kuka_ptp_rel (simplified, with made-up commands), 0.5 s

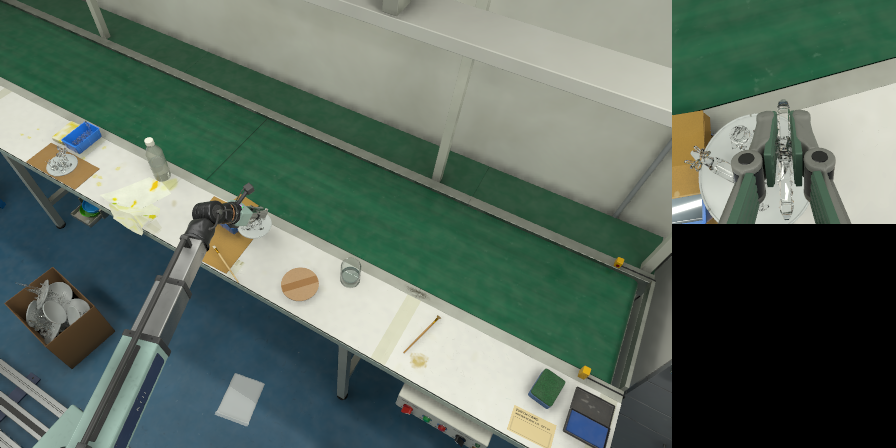R joints -18 92 135 112 -29 -52 -139, 888 175 159, 72 -17 -67, -23 -97 0, 9. Torso joints 541. Base. Camera 172 -536 1454, 50 30 -81, 53 -85 1

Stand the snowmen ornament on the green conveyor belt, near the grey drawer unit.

PTP_REL {A1 8.56, A2 -0.03, A3 20.5, A4 21.1, A5 5.17, A6 2.55, A7 -7.36}
GRIP(0.0)
